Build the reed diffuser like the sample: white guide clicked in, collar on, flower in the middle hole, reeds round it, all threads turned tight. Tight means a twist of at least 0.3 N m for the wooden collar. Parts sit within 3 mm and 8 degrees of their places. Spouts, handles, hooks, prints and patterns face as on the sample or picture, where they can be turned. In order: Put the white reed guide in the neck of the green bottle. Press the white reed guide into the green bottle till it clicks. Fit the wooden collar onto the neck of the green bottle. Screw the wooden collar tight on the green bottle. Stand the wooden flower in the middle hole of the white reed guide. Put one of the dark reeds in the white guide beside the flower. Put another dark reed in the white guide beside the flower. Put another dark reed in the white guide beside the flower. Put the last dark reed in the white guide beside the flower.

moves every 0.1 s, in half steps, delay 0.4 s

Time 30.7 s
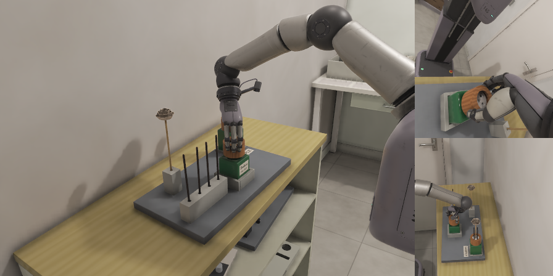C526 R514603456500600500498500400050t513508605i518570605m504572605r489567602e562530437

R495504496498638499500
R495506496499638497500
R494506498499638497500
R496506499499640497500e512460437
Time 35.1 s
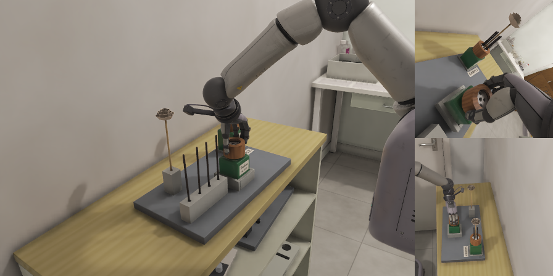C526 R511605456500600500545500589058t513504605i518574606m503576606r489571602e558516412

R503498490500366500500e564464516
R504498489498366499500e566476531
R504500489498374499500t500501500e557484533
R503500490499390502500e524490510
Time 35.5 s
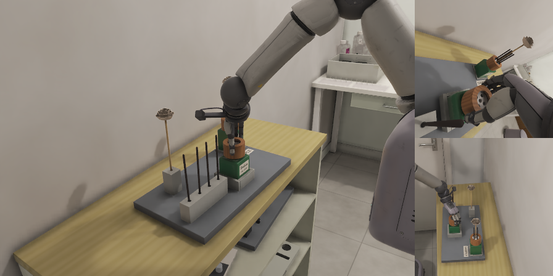C526 R511604456500600500488500599065t513500605i518578606m503578606r489578602e567510413

R502498492499404502500e506496500
R504500493498408499500e500502506
R504498493500396500500e502510528
R503498497500382500500e502520547
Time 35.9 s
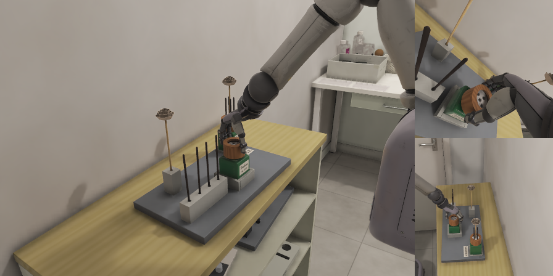C526 R511604455500600500432500573064t513501605i518578606m503578606r489578602e574507417

R507498498500372500500
R509498499500366500500e489538562
R508498501500366500500
R508498501501364498500
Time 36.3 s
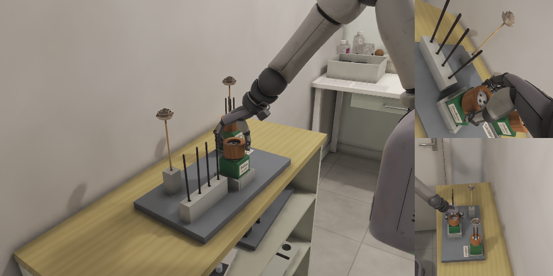C526 R512604454500600500404500527064t513501605i518578606m503578606r489578602e576507418

R506500502499366497500
R506500502499366497500e452568546
R506500502499366497500
R506498502500372500500
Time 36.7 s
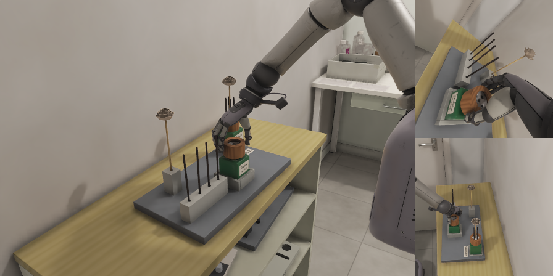C526 R513604455499600500411499455064t513501605i518578606m503578606r489578602e574512427

R504496501500390500500
R502496501500416500500
R502496501498448499500e471530497
R501498498
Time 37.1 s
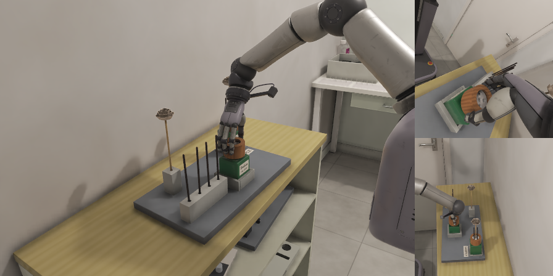C526 R513604455500600500474500404064t513501605i518578606m503578606r489578602e566525437

hold
hold
hold
R501498498502502501500t500501500m500499500r500498500
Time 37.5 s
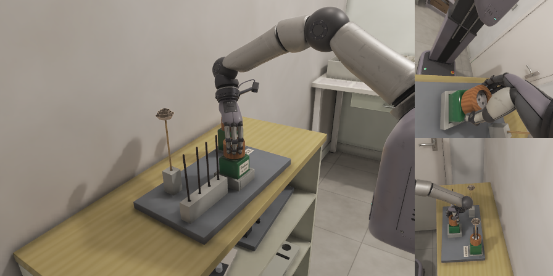C526 R514604456500600500509500400064t513501605i518578606m503578606r489578602e561530437

Rt500504500i500497500m501495500r500495500
hold
R501498496500506500500t500504500i500497500m500495500r500495500
R499498496500522500500t500504500i500497500m500495500r500495500
R499498496500544500500t500504500i500497500m500500499r500495500
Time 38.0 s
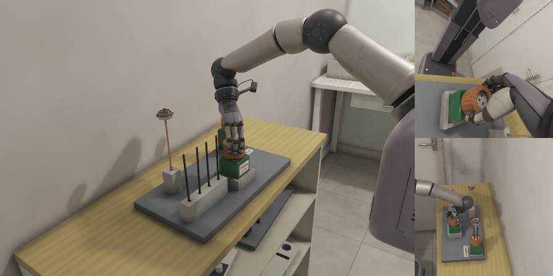C526 R514604456500600500511500401063t513502605i518578606m503578606r489577602e560531437

R499498496500576500500t500499500i500497500r500495500
R500498494500604500500t500499500i500497500r500495500
R501498492500622500500i500497500r500495500e553434477
R500498494500632500500t500506500i499499500m500498500r500501500e551430464
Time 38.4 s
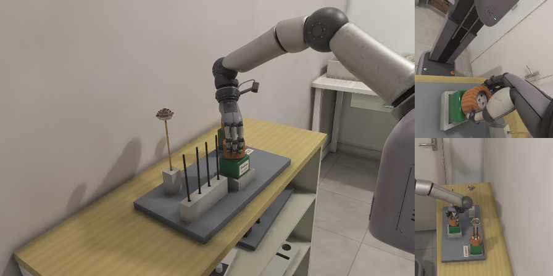C526 R513604456500600500501500400055t513505605i518573606m504573606r490570602e562530437

R499498496500634500500t501516499i499495500m500496500
R497498495500636500500t502524497i499490499m500493500
R497500495500636500500t503524497i500488499r500497500e533442443
R497500495500636500500t503524496i500486498m500491499
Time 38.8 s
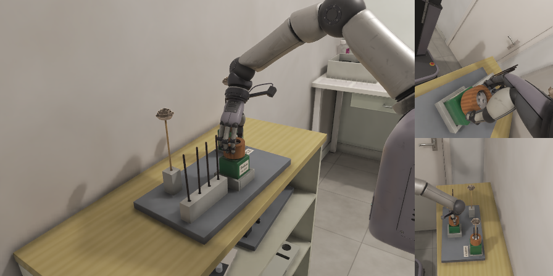C526 R513604455500600500452500412056t512504605i518571606m504574605r489566602e568523436

R497500497501636498500
R497500497501632498500r500496499e503468436
R499500497501616498500
R501498498501598498500
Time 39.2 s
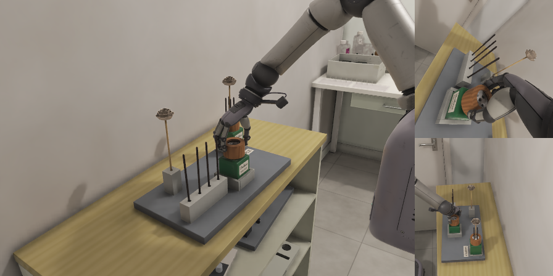C526 R513604455499600500403499478051t512507604i518570606m503573605r489568602e575511426

R498498499500584500500e478494451
R498498499502584501500e490498484
R498498499502598501500
R498500499501614498500
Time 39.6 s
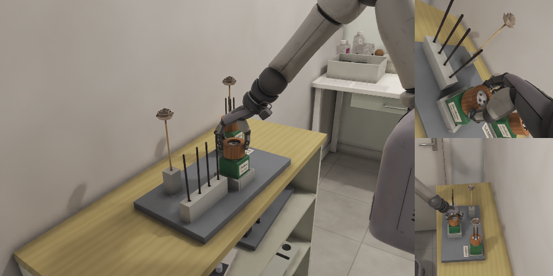C526 R512604455500600500407500537051t512508604i518571605m503572605r489567602e576507419

R499500502501628498500e452520479
R500500500501632498500t500524497r501497500
R500500500500634500500
R500500500500628500500
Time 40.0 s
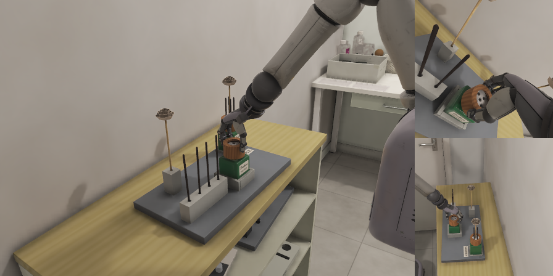C526 R512604455499600500437500578051t513508604i519571605m503572605r489566602e574506414

R503500499498608499500
R503500499499582497500e465534518
R503498497501548498500
hold
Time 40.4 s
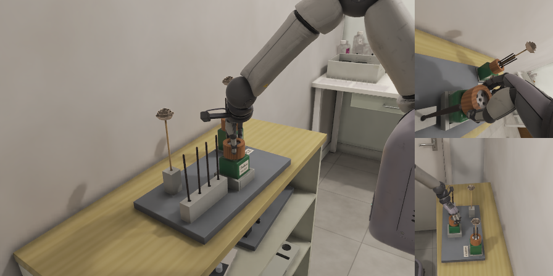C526 R511605456499600500504500600051t512507604i519570605m503572605r489566602e565510412

R503498497500508500500
hold
hold
hold
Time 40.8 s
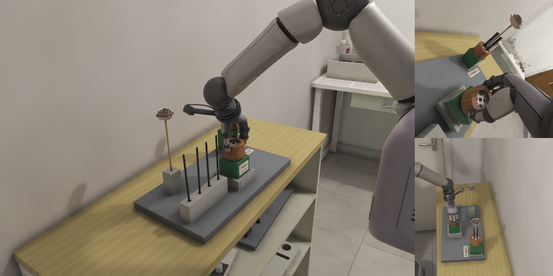C526 R511605456500600500546500589051t512507605i519570605m503572605r489566602e559516414

Re497500491
Re491500476
Rt501520497i498490499m500493499r500498500e487500467
Rt500508500i499496500m500497500r500499500
Rt500499500i500501500m500501500r500501500
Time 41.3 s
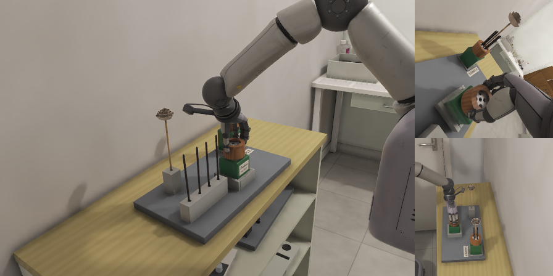C526 R511605456500600500548500588051t512507605i519570605m503572605r489566602e558516414

R501498498500498500500t500498500i501502500m500502500r500502500e501500503
R501498498500496500500t499497500i500503500m500503500r500504500
R501498496500480500500t499496500i500504500m500504500r500505500
R499498496502460501500t500495500i499505500m500504500r500510500
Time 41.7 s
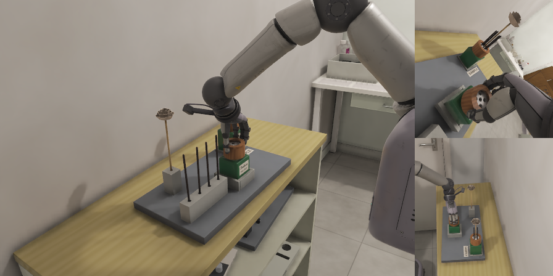C526 R511605456500600500548500588052t513507605i518571605m503572605r489566602e557517410

R499498496502428501500t500497500m500502500
R499498496500398500500e551460497
R500498494500378500500
R502498492500368500500
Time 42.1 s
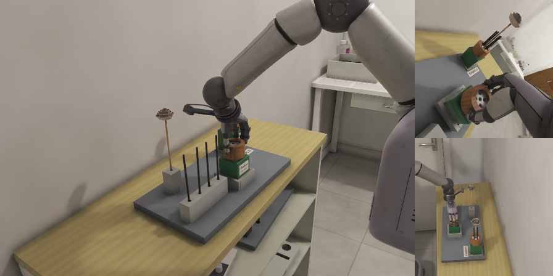C526 R512605456500600500545500589059t512503605i519574605m503575605r489570602e557516410

R503498490500366500500e562468517
R504500489498364499500t500501500e554478528
R503500490498364499500
R505498491497364501500e544498554
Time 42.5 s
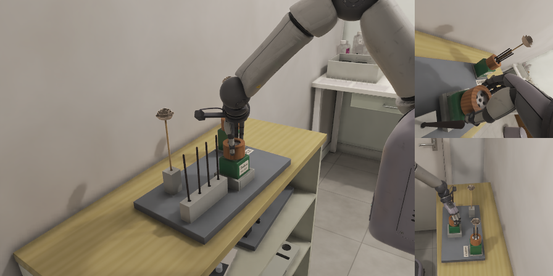C526 R511605456500600500499500600064t512500605i518578605m503578605r489578602e564511410

R506500494497364501500
R508500494498364499500
R508500494501364498500
R508500496500366500500e490536558
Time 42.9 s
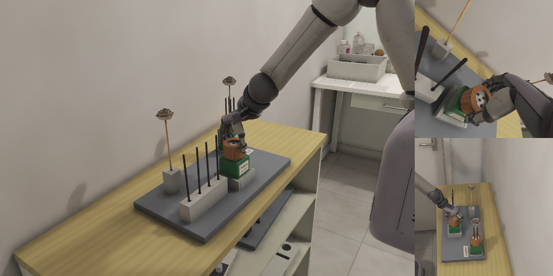C526 R511604455500600500431500573064t512501605i518578605m503578605r489578602e573507414

R509500499500366500500
R508500501500366500500
R508500501501364498500
R508500502501364498500e452566546
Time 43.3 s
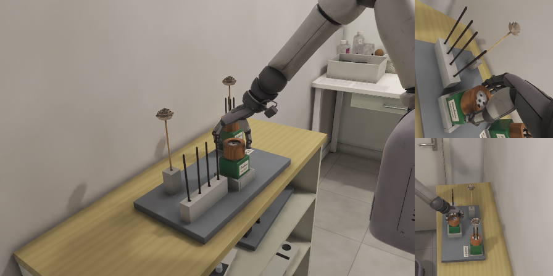C526 R512604455500600500400500506064t512501605i518578605m503578605r489578602e577509424

R506498502499366497500e443570534
R504498501499368497500
R502498501498384499500
R502498501498406499500
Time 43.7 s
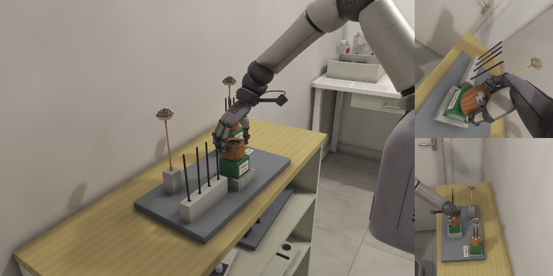C526 R513604455499600500423500436064t512501605i518578605m503578605r489578602e574516433

R503498499500440500500
hold
hold
hold
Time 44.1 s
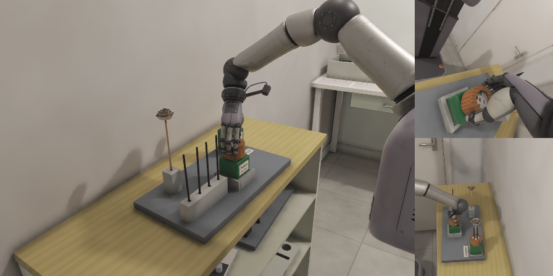C526 R514605456500600500492500400064t512501605i518578605m503578605r489578602e563529438

hold
Rt500503500i499496500m500497500r500497500
Rt500504500i499494500m500495500r500495500
R499498497500502500500t500504500m500495500
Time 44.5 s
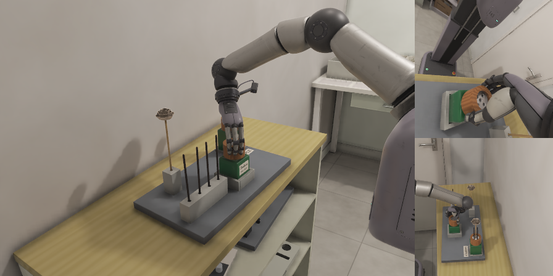C526 R514604456500600500511500401064t512501605i518578605m503578605r489578602e562531438

R499498497500504500500t500504500i500495500m500495500r500495500
R501498498500516500500t500504500i500495500m500495500r500495500
R501498496500530500500t500499500i500495500m500499500r500495500
R501498496500554500500t500506500i500497500m500499500r500495500e524472497
R499498496500574500500t502520498i500491499m500495499
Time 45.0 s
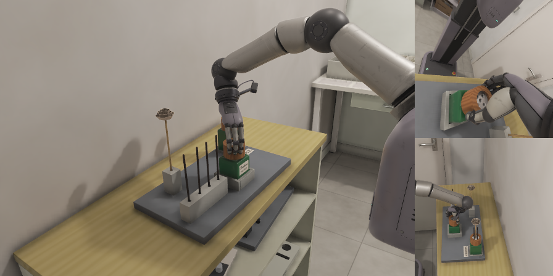C526 R514604456500600500511500401056t512504605i517573605m503573605r489574602e562531438

R497498495500588500500t503532494i499485498m500491498
R497498495500594500500t503533493i499482497m500489498r501495499
R498498493500596500500t503534492i499480497m500487498e540448479
R497498495500598500500
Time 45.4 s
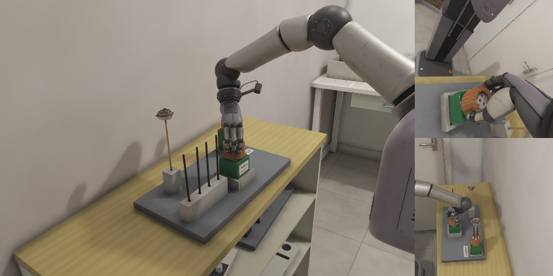C526 R514605455500600500492500400053t512505605i518570605m503572605r489568602e565528438

R497498495500598500500
R497498495500598500500t502534492r500495500
R497498497500596500500e525458460
R497498497500596500500
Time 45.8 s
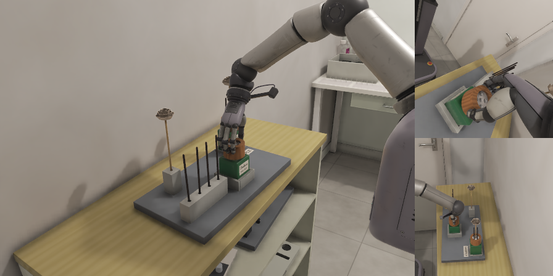C526 R514605455500600500450500413050t513508605i518569605m503572605r489567602e570522436

R497498497500596500500
R496498499501598498500
R498498499501598498500
R498498499503596499500e499478456
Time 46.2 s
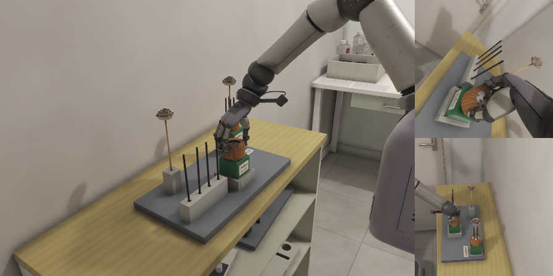C526 R513605454500600499410500457050t514508605i518569605m503571605r489566602e576513430

R498500499502596501500
R498500499502596501500
R499498502500592500500t501534492m501488498r501495499e462492434
R499498502500586500500
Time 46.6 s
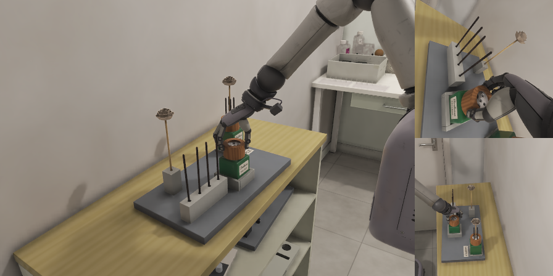C526 R512605454500600499400500503050t514508605i518569605m503571605r489566602e577509424

R500498500501586498500
R500500500500590500500
R501500503500594500500
R501500503500596500500
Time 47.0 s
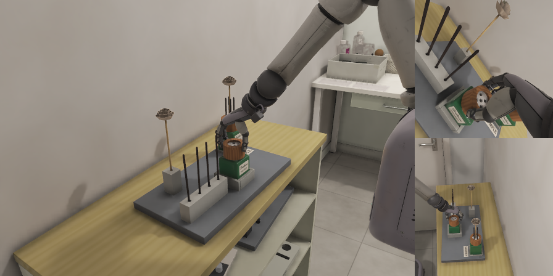C526 R511605455499600499415500553050t514508605i518569605m503571605r489566602e576507418

R502500501501596498500
R502500501501596498500e455526490
R502498501501596498500
R504498501500596500500e458534512
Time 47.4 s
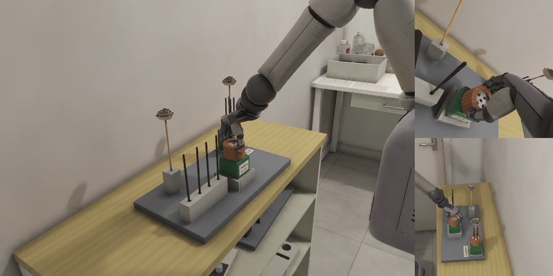C526 R511605455499600500456500590050t513508605i518569605m504571605r489566602e569508411

R504500501500588500500
R504500499500572500500
R504498499501550498500t500534492e483524522
R503498497501528498500
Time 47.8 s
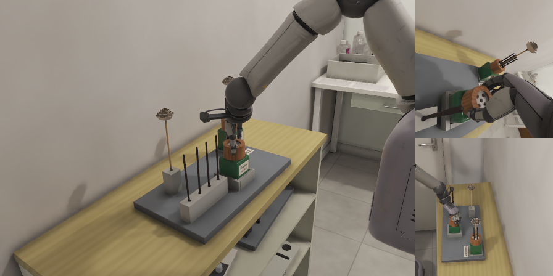C526 R511605456500600500508500600050t513508605i518569605m504571605r489566602e562513411

hold
hold
hold
hold
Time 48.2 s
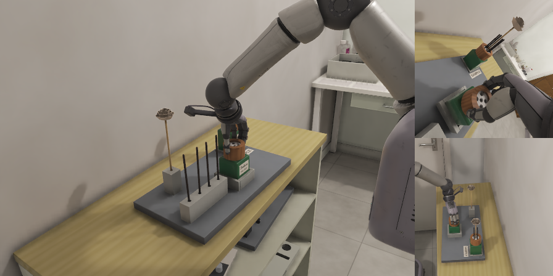C526 R511605456500600500545500589050t513508605i518569605m504571605r489566602e558517414

hold
Re494498486
Re489498474
Rt499523497i499487499m500492499r500497500e487500467
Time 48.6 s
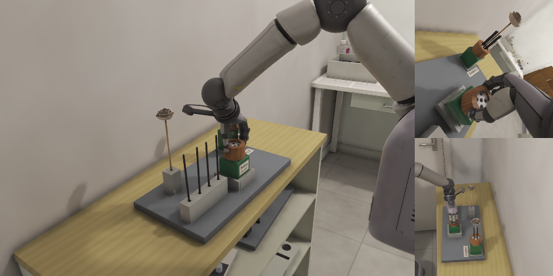C526 R511605456500600500548500588050t513508605i518569605m504571605r489566602e558517414

Rt500505500i500497500m500498500r500499500
R503498499500498500500t500499500i500501500m500501500r500501500
Rt500498500i500502500m500502500r500502500e505498510
R501500498500492500500t500497500i500503500m500504500r500504500e512494521
R501500496500474500500t499494500i500505500m500505500r500507500e524488531
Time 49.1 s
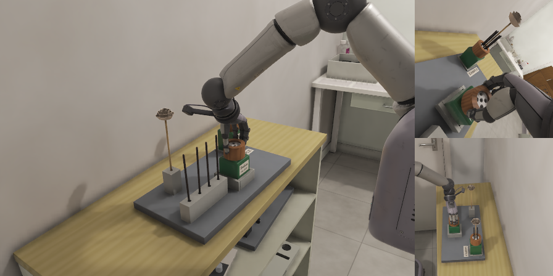C526 R511605456500600500548500588050t513508605i518569605m504571605r489566602e557517411

R501498498500450500500t499494500i499507500m500506500r500509500
R499498496499418502500t499497500i499505500m500502500
R497496495499392502500
R499498491500374500500t500502500
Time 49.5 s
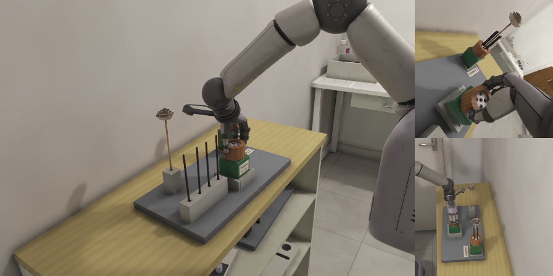C526 R511605456500600500547500588056t514504605i518572606m504574606r489569602e557517411

R501498490500366500500e569466520
R504500489500364500500e569474528
R504500489500368500500e567484540
R504500489498376499500e549492532
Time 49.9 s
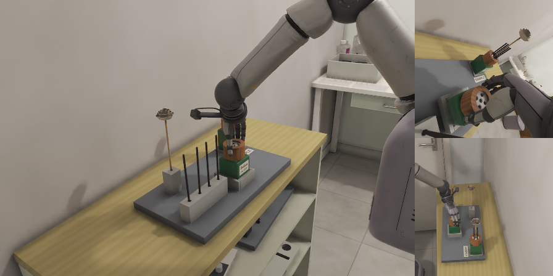C526 R511605456500600500512500599066t513499605i518578606m504578606r489577602e564512415

R502500492500384500500e508496496
R502498494499386502500e488502492
R502496494499380502500
R506498494498372499500
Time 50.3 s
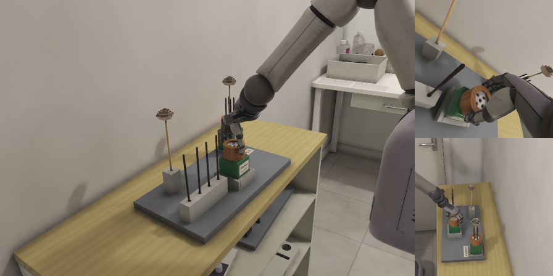C526 R511605456500600500442500581064t513501605i517578606m504577606r489577602e575508419

R509500497498366499500e488532553
R511500499500364500500
R509500499500364500500
R509500499501366498500
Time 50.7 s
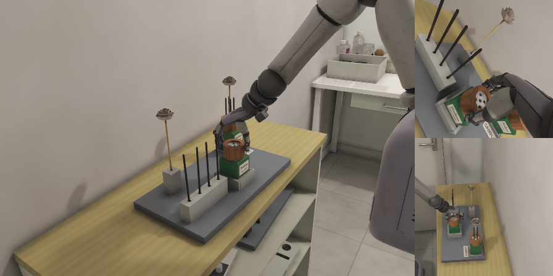C526 R511605455499600501404499529064t513501605i517578606m504577606r489577602e576508420

R508500501501366498500e458566547
R508500502501366498500e448570538
R505500504499366497500e441574527
R504498501499378497500
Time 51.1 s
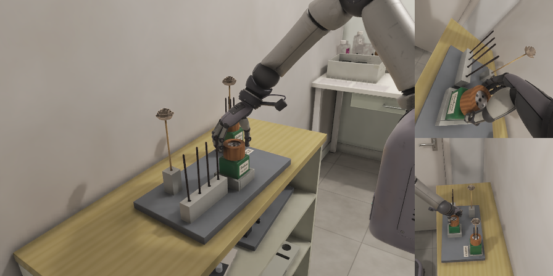C526 R512605455499600500410499457064t513501605i517578606m504577606r489577602e574513429

R502498501498398499500
R502498501498430499500
R501498498500462500500
hold
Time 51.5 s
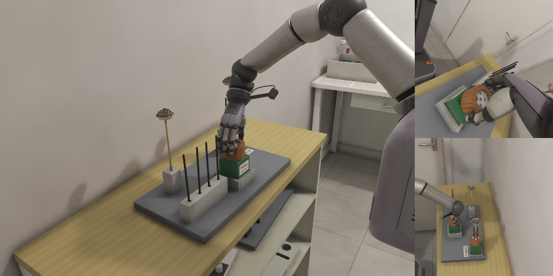C526 R513605455500600501463500407064t513501605i517578606m504577606r489577602e566524436

hold
hold
R501498498500500500500
Rt500504500i500496500m500495500r500495500
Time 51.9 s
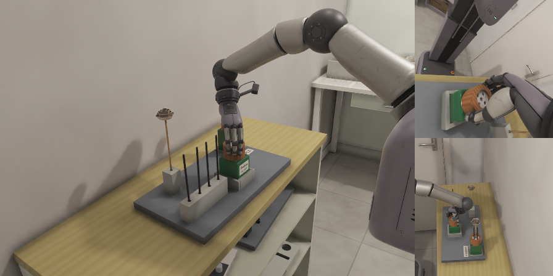C526 R514605456500600500510500401064t513501605i517578606m504577606r489577602e560532437

hold
R501498498500502500500i500496500m500495500
R501498496500504500500t500504500i500496500m500500499r500495500
R501498498500516500500i500496500r500495500
R501498498500530500500t500504500i500496500m500501500r500495500
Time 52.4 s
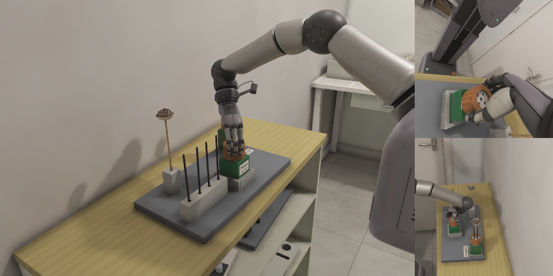C526 R514605456500600500511500401062t513502605i517577606m504577606r489577602e560532437

R501498496500554500500t500505500i500498500m500498500r500499500
R500498494500574500500t501518499i500491500m500494500e532460491
R500498494500588500500t502530495i499484499m500490499r500496499
R500498494500594500500t503532493i499482498m500490499
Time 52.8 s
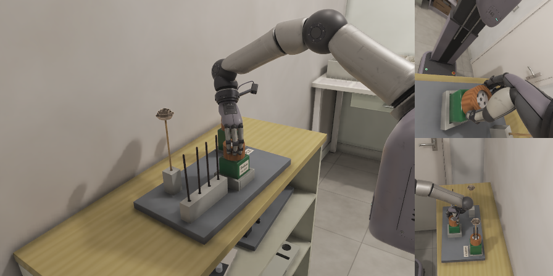C526 R514605456500600500509500400055t513506605i518573606m504574605r489570602e561531437

R500498494500596500500t504533492i499481497m500488498r501495499
R498498493500598500500i499480497e536448472
R497498495500598500500
R497498495500598500500
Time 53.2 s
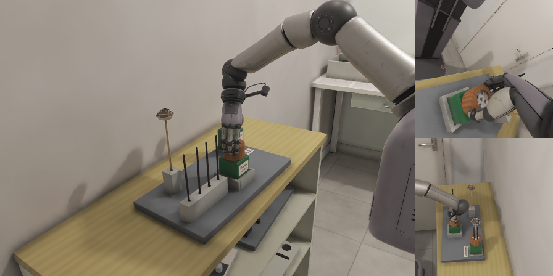C526 R514605456500600500474500403051t512508605i518571606m504573605r489569602e565526437

R497498495500596500500
R497498495500596500500
R499498497501596498500e516464455
R499498497501596498500
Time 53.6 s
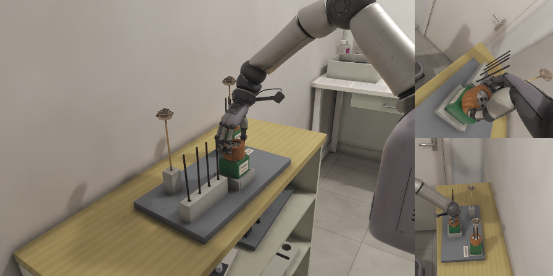C526 R513605455500600500428500430050t513509605i518571606m503572605r490568602e571518433

R499498497501596498500
R497498497502596501500e508478463
R498498499502598501500e514484481
R498498499500598500500e523492507
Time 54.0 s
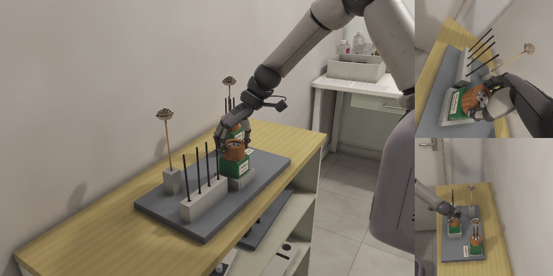C526 R513605455500600499403500477050t514509605i518571606m503572605r490568602e576512427

R500498500501598498500
R500500500500500500500e500500500
Rt509533492i498482497r500495500e495500494
Rt511533492i498483497
